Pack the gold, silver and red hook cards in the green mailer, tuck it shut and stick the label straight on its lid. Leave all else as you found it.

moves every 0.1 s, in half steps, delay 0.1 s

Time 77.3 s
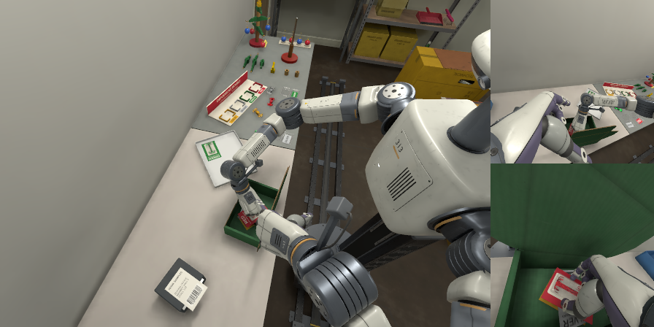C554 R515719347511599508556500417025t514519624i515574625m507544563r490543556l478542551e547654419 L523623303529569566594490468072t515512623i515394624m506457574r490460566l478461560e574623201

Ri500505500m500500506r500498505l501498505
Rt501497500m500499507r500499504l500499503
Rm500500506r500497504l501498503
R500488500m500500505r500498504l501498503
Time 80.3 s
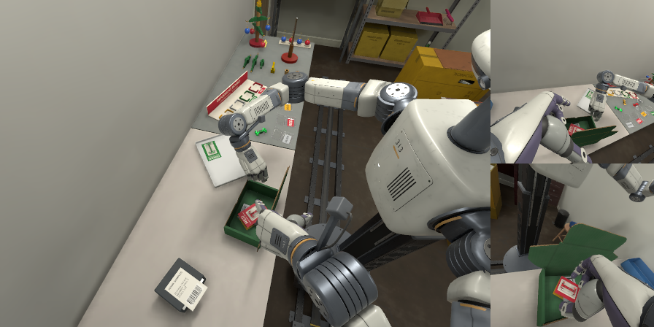C554 R515682367511599508556500417032t515514624i515579625m507543574r490541566l478539559e551638437 L523623304530569566594490468072t515512623i515394624m506457574r490460566l478461560e574623201

B502507468
B503511452
B503514439
B503516432
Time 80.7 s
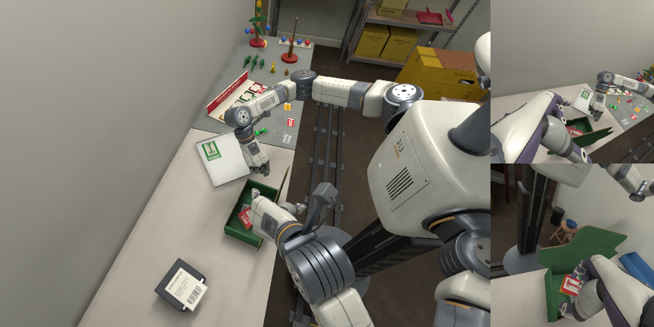C554 R519683377512599507546500411032t515514624i515579625m507543574r490541566l478539559e563638443 L519623313537569562590490457072t515512623i515394624m506457574r490460566l478461560e558623205

B503517427
B502517428
B500515434
B499513445
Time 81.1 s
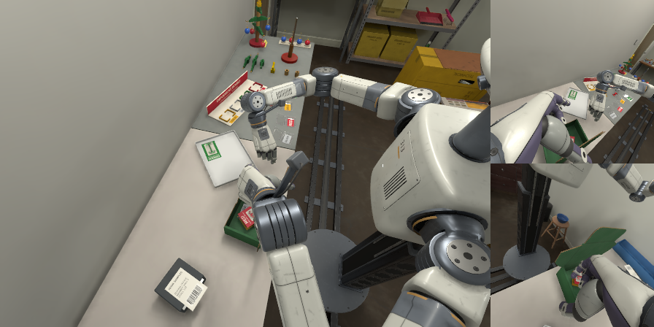C554 R530683393513599504527500404032t515514624i515579625m507543574r490541566l478539559e586638448 L517623330549569553579490439072t515512623i515394624m506457574r490460566l478461560e533623217

B500509459
B500506475
hold
hold
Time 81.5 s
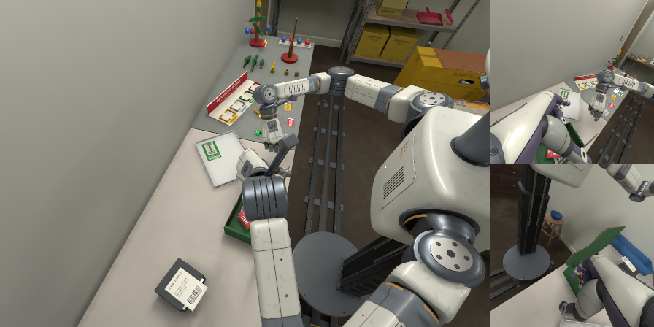C554 R536683398514599503518500402032t515514624i515579625m507543574r490541566l478539559e596638448 L517623337554569549573490433072t515512623i515394624m506457574r490460566l478461560e524623222

hold
hold
hold
R504496496500508498500t500504500i500497500 L497518484498498500500t500497501i500503501
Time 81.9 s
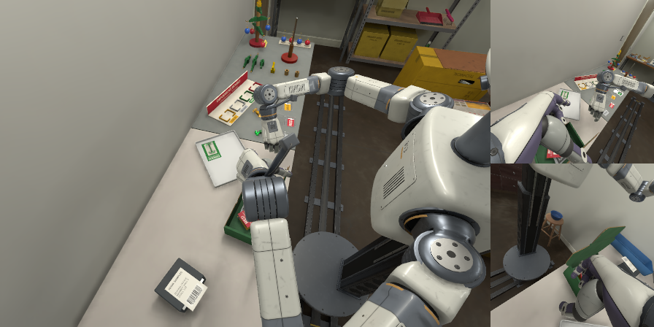C554 R536683398514599503519500402032t515514624i515579625m507543574r490541566l478539559e596638448 L517623337553569549574490433072t515512623i515394624m506457574r490460566l478461560e524623222

R507490490498518498500t500505500i500495500 L494540466494496502500t500488502i500511502
R511484483498530496500t500505500 L493562444490494505500t500489501i500511501
R513480481498536494500t500504500i500496500 L490572434490494505500t500488500i500513500
R515482481496540492500t500504500i500496500 L486580429490492505500t500491500i500511500
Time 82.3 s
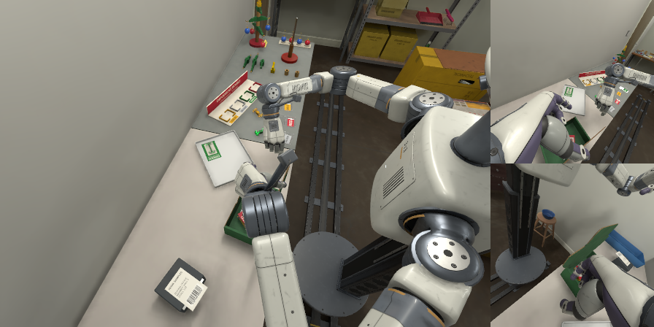C554 R537680395516599499502499400025t515519625i515574625m507543574r490541566l478539559e600638450 L516633328550573547576489436052t515500625i515408625m506457574r490460566l478461560e532624213

R513484481496540494500t499500500i500500501 L484584427488492507500t500489500i500512500
R511486481496540494500t500505499i500496499r500500499 L484584431488492507500t500487500i500512500
R511486481496540494500t500502500i500498500r500499500 L484586433488492509500t500490500i500512500
R511488481496540492500t500504499i500495499 L486590437490492509500t500490500i500510500
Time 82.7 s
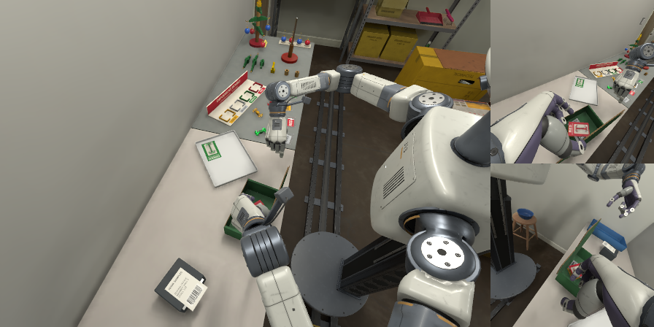C554 R540677391519598492475497403019t515523624i515571625m507543574r490540566l478539559e607638453 L512650314544578545580488441030t515486625i515423625m506457574r490460566l478461560e544621203

R511490483494540492500t500499500i500501500r500500501e533490514 L489594439490492509500t500491500i500505500
R509492485494540492500t500504500i500497500r500501500 L493594448490492509500t500499499i500504499
R507494486496542494500t500499500i500501500 L495592454488492509500t501488497i502516496m500500498r500499498l501499498
R507496486496540492500t500503500i500496500r500500499 L498576466490494509500t500496499i500504499m500499500r500499500l501500499
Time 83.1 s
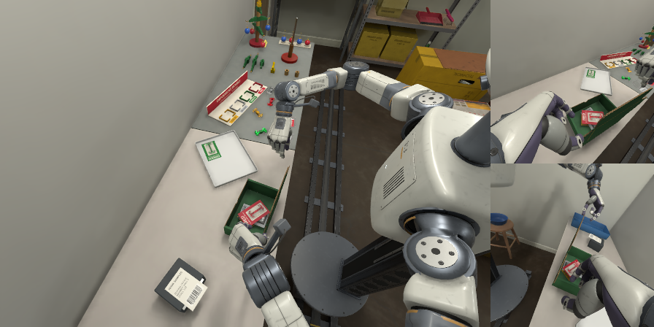C554 R542675387520596483449495414016t515525624i515569625m507543574r490541566l478539559e613636456 L510668303537583542584489446018t515478624i516433624m506457574r490460566l478461559e552617198

R507498486494540492500t500498500i500501500r500499500 L499556476494494506500t501485497i501512497m500500498r500500498l501500498
R505498486494540492500 L499530488t499503501i498492502m500500501r500500501l500500501
R505500488496540494500 L500512496l500500501
R505500490496540492500 Lt499508502
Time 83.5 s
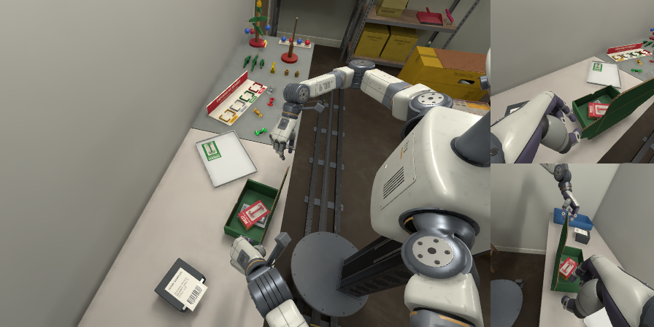C554 R543674384519595474428495431018t515524624i515570625m507544574r490540566l478539559e619635457 L510676300534585541585490449013t515473623i515433625m506457574r490460565l479461559e554616197

R505500490494540492500r500501500 L500500500
R503500490494540492500
R503502490494540492500 Li500499500
R504502492494540492500
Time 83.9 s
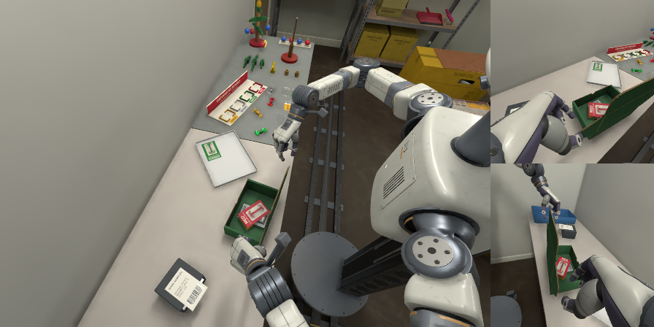C554 R543675382516592465412497453018t515523624i515570625m507544574r490540566l478539559e624635459 L510676300534585540585490449018t515477624i515430625m506457574r490459566l479461560e554616197

R504502492494540492500
R504502494494540492500e514492503
R504504494492540492500
R502504496492540492500
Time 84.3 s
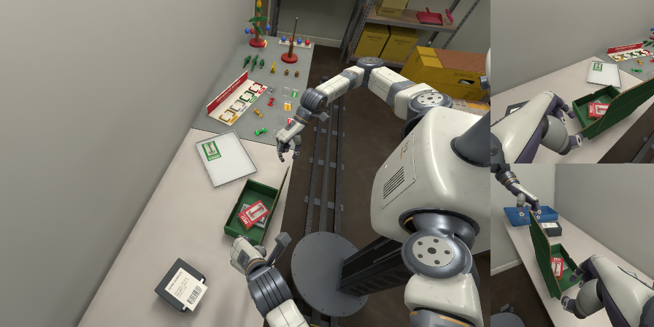C554 R544675380510590457402500478018t515523624i515570625m507544574r490540566l478539559e627634459 L510676300534585540585490449019t515477624i515430625m506457574r490459566l479461560e554616197

R504504496494540492500
R502504496494540492500
R504504496494540492500
R502502498492540492500
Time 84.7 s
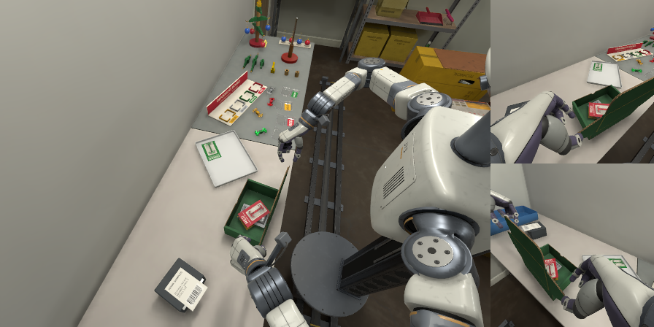C554 R544676379502587452400505505018t515523624i515570625m507544574r490540566l478539559e629636459 L510676300534585540585490449019t515477624i515430625m506457574r490459566l479461560e554616197

R502500500492538492500
R502502500494532494500
R502502498496522496500
R500500500498512498500
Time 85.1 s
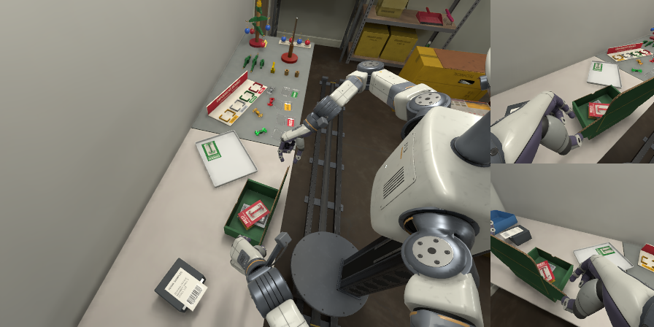C554 R544676379494585448404509526018t515523624i515570625m507544574r490540566l478539559e629638458 L510676300534585540585490449019t515477624i515430625m506457574r490459566l479461560e554616197

hold
R500500500
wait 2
R500512492t500504500i500496500 L504512506t500495500i500504500
R499526484 L509526510500500502500
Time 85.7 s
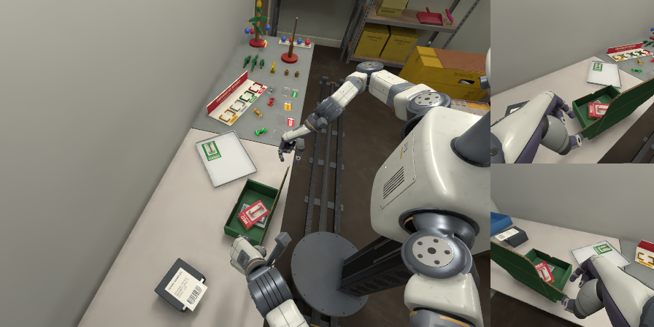C554 R544676378493585448404509528017t515524624i515569625m507543574r490540566l478539559e628639458 L510676300534585540585490449017t515476624i515430625m506457574r490459566l479461560e554617197

R499534478t500504500i500496500 L513534515t500495500i500504500
R497532480t500503500i500496500 L513532513t500495500i500504500
R497530480t500503500i500496500 L513528515t500496500i500504500
R499528484t500503500i500496500 L511526513t500496500i500505500
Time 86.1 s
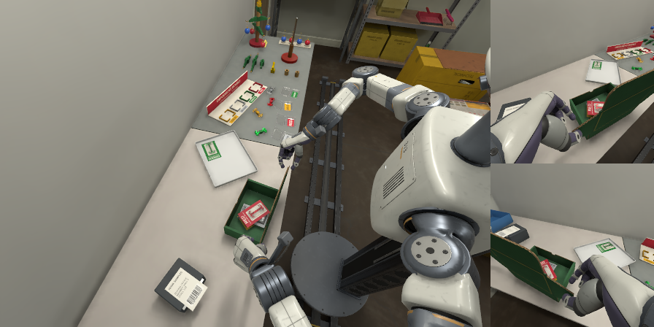C554 R544683374493585448404510528010t515529624i516564625m507543574r490540566l478539559e625644456 L512683303533585540585491449008t515469624i515436625m506457574r490459566l479461560e552619198

R499518490t499503500i500496500e492506496 L507516510t500496500i500505500
Rt499503500i500496500 Lt500496500i500505500
Rt499503500i500496500 Lt500496500i501505500
Rt500504500i500496500 Lt500495500i501505500
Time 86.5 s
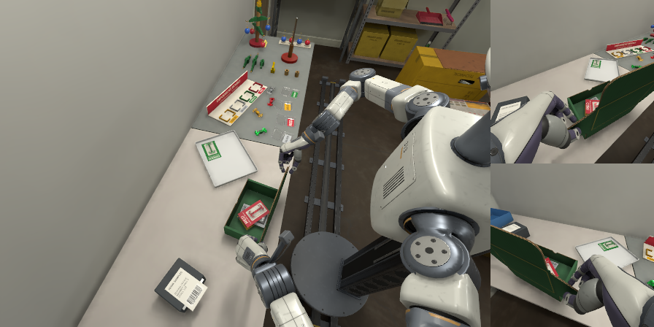C554 R544685373493585448404510528004t515532624i516559625m507543574r490540566l478539559e624644456 L513685304533585540585491449001t515465625i516442626m506457574r490459566l479461560e551621198

Rt500504500i500496500 L500500500t500495500i501505500
Rt500504500i500495500 Lt500495500i500505500
Rt500504500i500495500 Lt500499500
Rt500504500i501495499 Lt501494498i501505498m500500499r500500499l500500499
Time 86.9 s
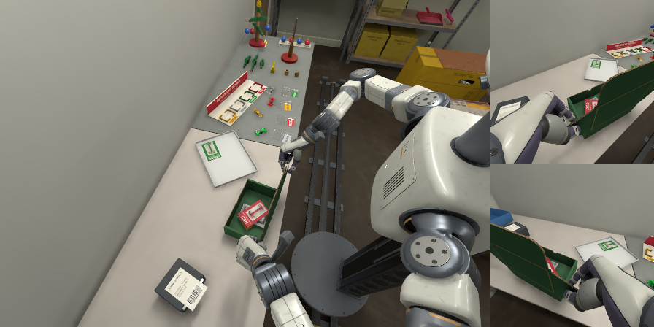C554 R544685373493585448404509528000t515537624i516555626m507543574r490540566l478539559e624644456 L513685304533585540585491449000t515462625i516446626m506457574r490459566l479461560e551621198

Rt500504500i500500499 Lt501488495i502510495m500500497r500500497l500500497
Rt501503499i501496499 L500502500500502500500t501485494i502512494l501500497
R494500500500492502500t501508497i502490497m500500498r500500498l501500499 L496500502500508502500m500500497r500500497
R488500501502482504500t501512495i503484494m500500497r500500497l501500497 L492500506500518502500i502513495m500500497r500500497l501499498
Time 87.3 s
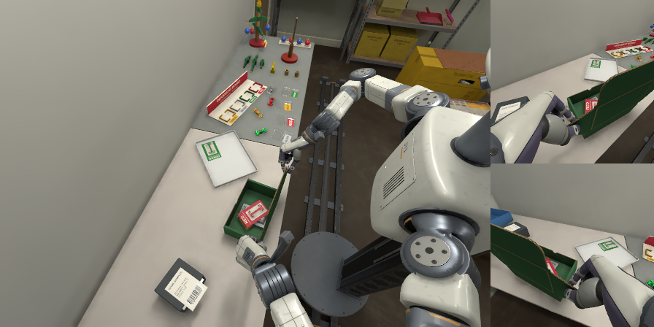C554 R543685373494585448404509526000t515539624i517553626m507544573r490541565l479539559e624644456 L513685304534585540585491447000t515460624i516447625m506457571r490460563l479461557e551621199

R482500501502472504500t501513495m500500497 L487500511502528504500m500500497l500500498
R480500501502466504500t501514495m500500497r500500497l501500497 L483500513502534504500m500500497r500500497l500500498
R478500501500462506500i501487495m500500497r500500497 L483500515502538506500m500500497l500500498
R478498499500460506500m500500497l500500498 L485500517502538506500m500500497r500499497l500499498
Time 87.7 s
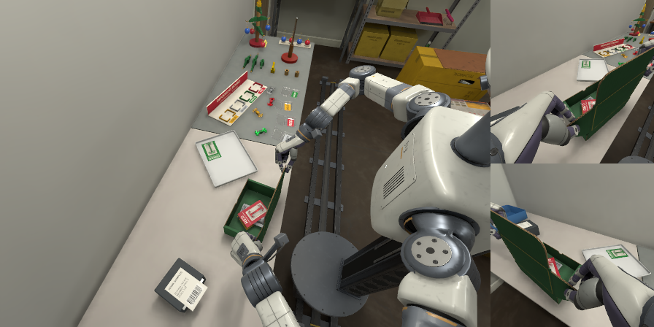C554 R540685374502586449400506506000t515538624i517552625m507544569r490540562l479539555e623641457 L510685306539586533572494431000t515460624i516447625m507457567r490460560l479460554e547625201

R478500495500460506500m500500497r500500497l500500498 L487500521504538504500e466528528
R475500491500460506500 L489500525504540504500t502486495m500500497r500499498l500499498e464528530
R475500489500460506500t502514495m500500497r500501497l500501498 L489500527504540504500e462530534
R475500489500460506500 L491500527504540504500e462530536
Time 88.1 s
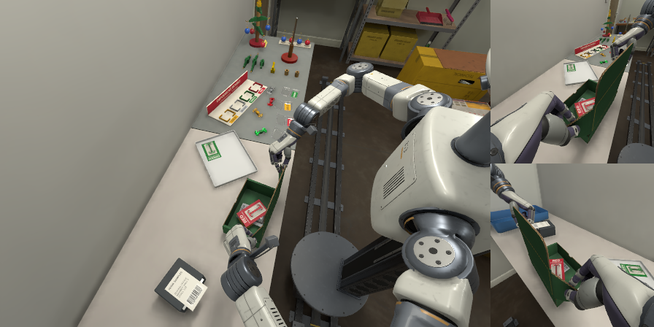C554 R536685374512587452402502479000t514538624i517551625m507544566r491540559l479540553e617639456 L508685309543587524552498415000t514461624i517448625m507456564r490459557l478459552e540630207

R477500487500460506500 L493500526504540506500m500499499r499499499l500499499
R477500483500462506500t503514495i502488495m500501498r499501499l500501499 L496500528504540506500
R477500481500462506500 L498500530502538506500
R477502479500462508500 L498502532502538504500
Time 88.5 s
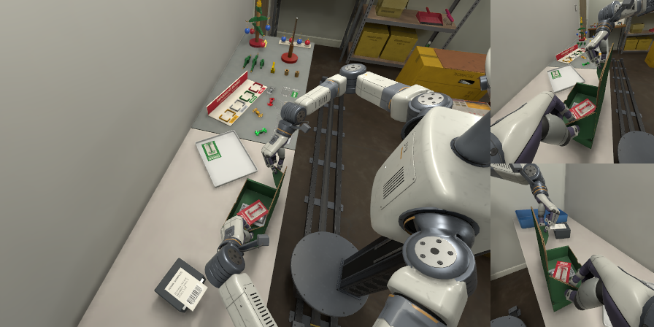C554 R532685372521588456411499455000t514538624i517551625m507545563r490542557l478541552e609640454 L507685314545588515528502404000t514461624i517448625m507455563r490458556l478458551e533636214

R474504473500460506500r500501499l500501499 L500504536504540504500
R470506470498462504500 L500506540504538502500
R467514476496468502500e442516465 L492514540504530500500
R463524486494478498500 L482524535502522494500
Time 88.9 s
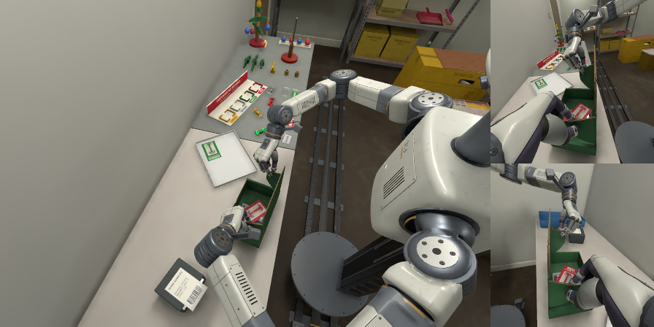C554 R526686367528588462424495435000t513539624i517551625m507545563r490542556l478542551e598643448 L506686320547588506504505400000t513460624i517448625m507455563r490458556l478458551e526642225

R460534502494488492500 L468534528499512488500t505486495r500499499
R457542512491496486500t505514495 L459544522497504484500
R459552518489500483500 L457552516495498482500
R463558520489502481500 L459556510493496480500
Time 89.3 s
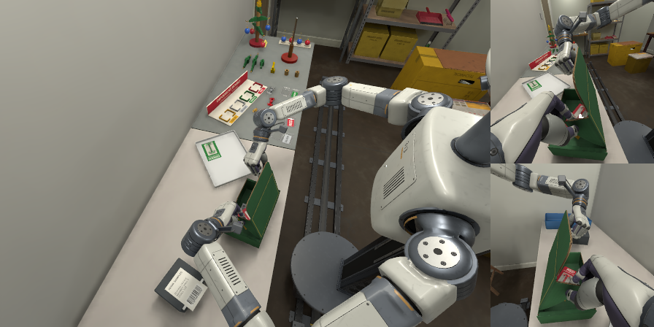C554 R518692369536583458428497431000t513539624i517551625m507545563r490542556l478542551e591647441 L499692325555583503499504400000t513460624i517448625m507455563r490457556l478458551e521647237

R471560520489504481500 L462560506493496478500
R477560519489506481500t506514495 L468560504493494478500
R483554515491506480500 L478554499493492480500
R489546511493504484500 L486546495493490484500
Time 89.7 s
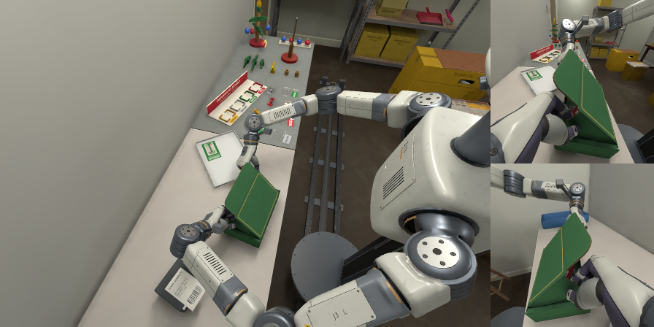C554 R513702373545575451425501434000t514539624i517551625m507545563r490542556l478542551e586653434 L493702326566575502503500400000t513460624i517448625m507455563r490457556l478458551e519652248

R494528504495502490500 L494528494495492490500t506486495
hold
hold
hold
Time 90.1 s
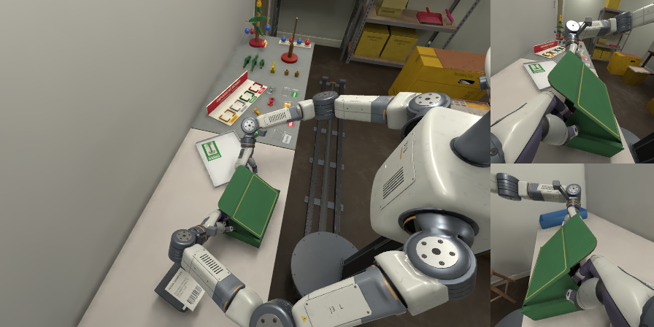C554 R513705374547572449425503434000t514539624i517551625m507545563r490542556l478542551e585655432 L492705325569572503506498400000t514460624i517447625m507455563r490457556l478458551e519653250

Lt503493498i501506498
Lt499500500i500501500
Lt500502500i500498500
Lt500504500i499496500
Lt502510500i499488500m500500502r500501502l500501501
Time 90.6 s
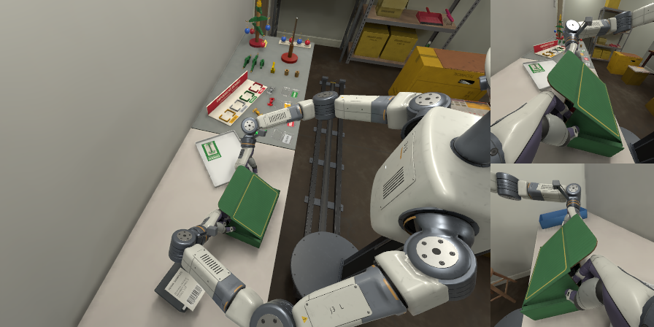C554 R513705374547572449425503434000t514539624i517551625m507545563r490542556l478542551e585655432 L492706325569572503506497400000t513463624i516445625m507455563r490457556l478458551e519653250

Lt502525500i499476500m500503504r500502506l501503503
Lt502533500i499470500m500501507r500501504l500501504
Rt506514495i502488495 Lt500535500i499465500m500500504r500503504l500501503
Lt500523500i500476500m500499506r500501505l501501505
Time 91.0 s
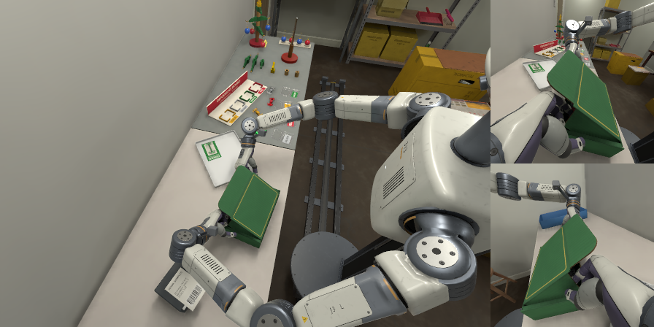C554 R513705374547572449425503434000t514539624i517552625m507545563r490542556l478542551e585655432 L492706325569572503506497400048t515496625i515411626m507457569r490459561l478460554e519654250

Lt500514499i501485498m500500505
Lr500499503l501500504
Li500497499r500500502
Lr500500501
hold
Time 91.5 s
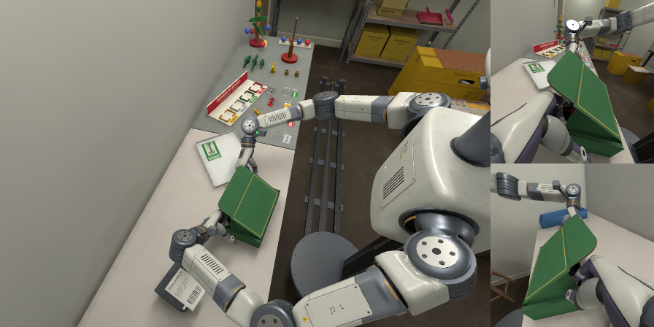C554 R513705374547572449425503434000t514539624i517552625m507545563r490542556l478542551e585655432 L492706325569572503507497400069t515510624i515396624m507457574r490460566l479461560e519654250

L488496505e493490510
L471490512
L456484508500494502500
L458484492496486502500
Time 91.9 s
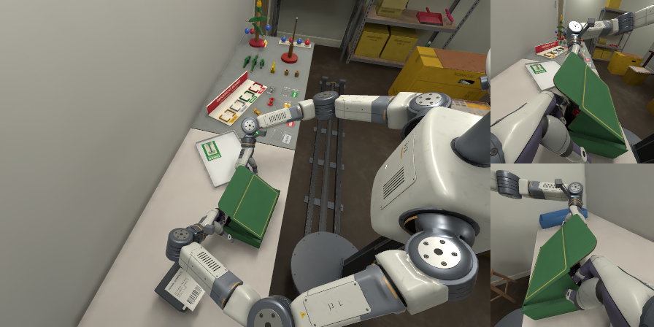C554 R513705374547572449425503434000t515539624i517552625m507545563r490542556l478542551e585655432 L488704327569572503508497400069t515510624i515396624m507457574r490460566l479461560e517652254

L462482468494474504500
L471482450492464506500
L482480433497464510500
L498472422503468514500
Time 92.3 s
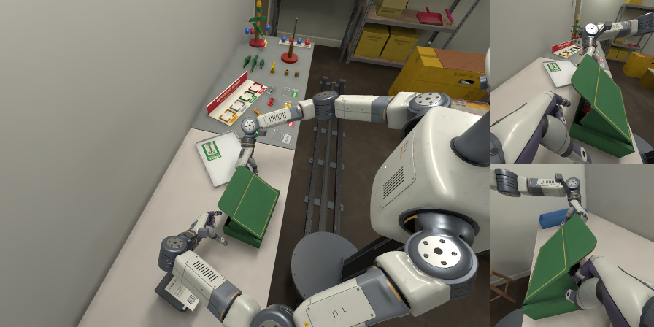C554 R513705374547572449425503434000t515539624i517552625m507545563r490542556l478542551e585655432 L482701319564575514528494404069t515510624i515396624m507457574r490460566l479461560e520649242

L515462417509474520500e559466373
L534452420515478525500e575454368
L544450435518480529500
L550452459520478531500
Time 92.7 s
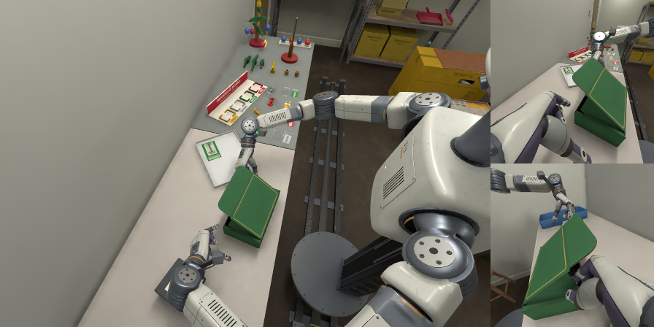C554 R513705374547572449425503434000t515539624i517552625m507545563r490542556l478542551e585655432 L486692304548583530543508410069t515510624i515396624m507457574r490460566l479461560e533641217

L551460483520474529500
L552468501520472527500
L553476513519472525500
L551484523517472525500
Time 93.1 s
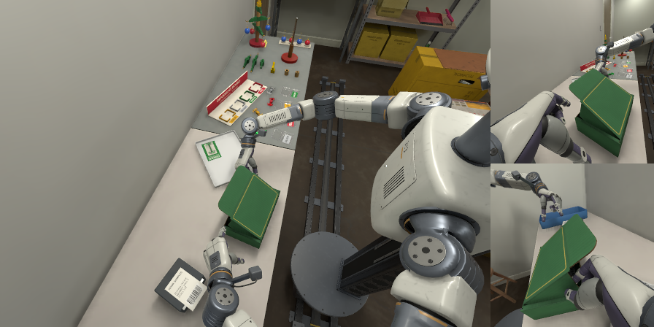C554 R513705374547572449425503434000t515539624i517552625m507545563r490542556l478542551e585655432 L495686304525585547555528421069t515510624i515396624m507457574r490460566l479461560e546630203

L552490531516470527500
L552498537516468527500
L552504543513468525500
L553512549511466525500
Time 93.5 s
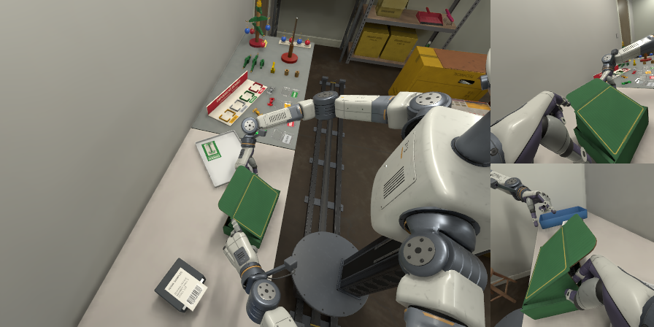C554 R513705374547572449425503434000t515539624i517552625m507545563r490542556l478542551e585655432 L505685311499581558563546437069t515510624i515396624m507457574r490460566l479461560e552626199

L553516555510466528500
L555526559508466528500
Rt507514495i502489496 L555534561505466526500
L556542565503466526500
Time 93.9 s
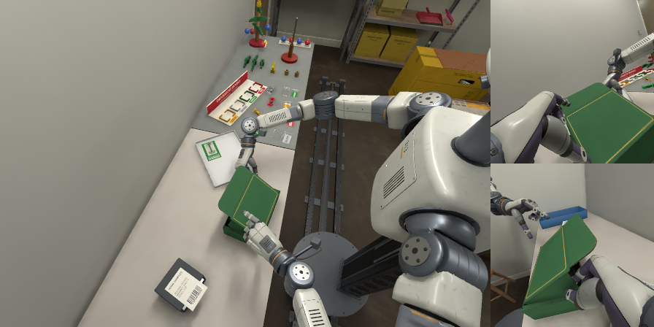C554 R513705374547572449425503434000t515539624i517552625m507545563r490542556l478542551e585655432 L515689322471575559565560454069t515510624i515396624m507457574r490460566l479461560e551643203

L558550567499464526500
L556556569497464524500
L552554563497468522500
L541544552499476518500
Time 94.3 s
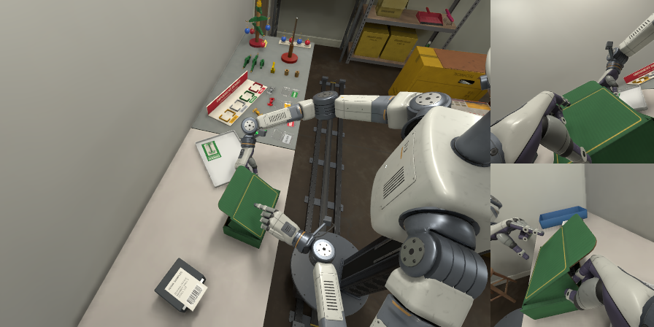C554 R513705374547572449425503434000t515539624i517552626m507545563r490542556l478542551e585655432 L525699334447569549563571469069t515510624i515396624m507457574r490460566l479461560e558673220

L526526533499484512500
L511512515
L502504502
hold
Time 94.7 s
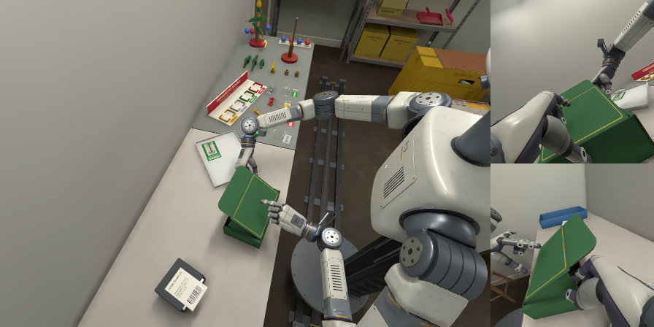C554 R513705374547572449425503434000t515539624i517552626m507545563r490542556l478542551e585655432 L528702339440566545562574473069t515510624i515396624m507457574r490460566l479461560e563681227

hold
L500500500
L498502500
L490508503
L480514505
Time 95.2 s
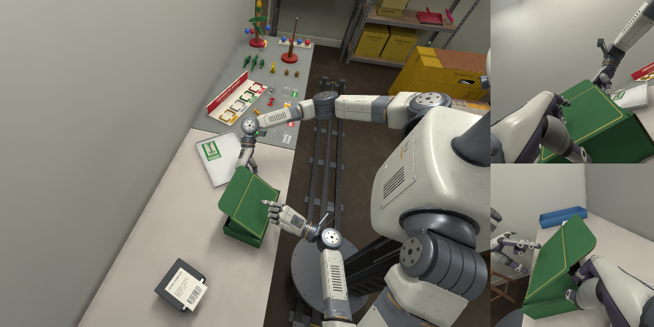C554 R513705374547572449425503434000t515539624i517552626m507545563r490542556l478542551e585655432 L528702338440566545562574473069t515510624i515396624m507457574r490460566l479461560e563681227

L476518505
L478516505500500498500
L482514507500500496500
L484512507500500496500
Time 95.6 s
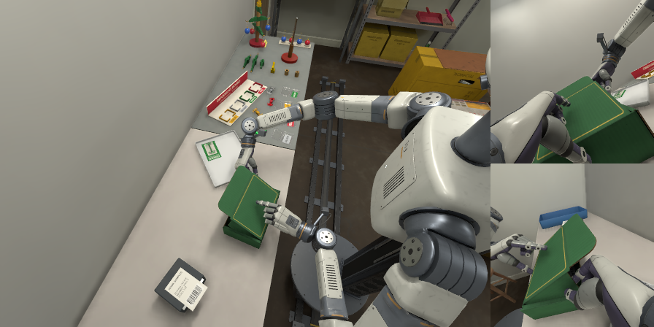C554 R513705374547572449425503434000t515539624i517552626m507545563r490542556l478542551e585655432 L524706340441567545562574473069t515510624i515396624m507457574r490460566l479461560e561681229

hold
L496504500
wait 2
Rt503507498i500494498
Rt499500500i500499500
Rt500498500i500502500
Rt501496500i500504500
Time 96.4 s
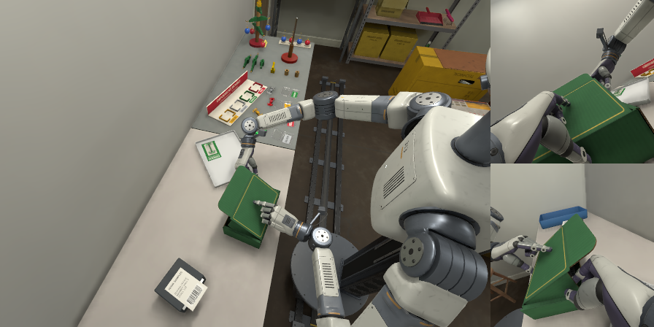C554 R513705374547572449425503434000t514538624i516553626m507545563r490542556l478542551e585655432 L522707340441568545563573473069t515510624i515396624m507457574r490460566l479461560e561681229

Rt501490500i499513499m500499503r500499502l500499501
Rt501486500i499514499m500497504r500497503l501497503
Rt500491500i499510500m500499506r500499506l500499504
Rt499498500r500499504l500499503
